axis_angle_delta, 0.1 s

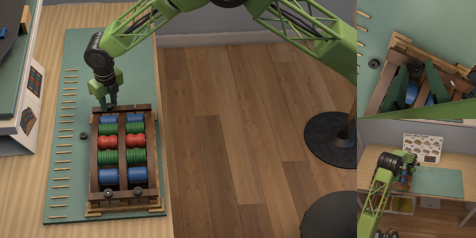R 1008 -32 858, -1 -1 -100, -59 -81 1, 32. Base. Camera 646 1050 2001, 8 -68 -73, -99 -13 1

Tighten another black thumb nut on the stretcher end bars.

rotation: 0.00 0.00 -1.00 3.0; gripper: 1.6
base: 0.0 0.0 0.0
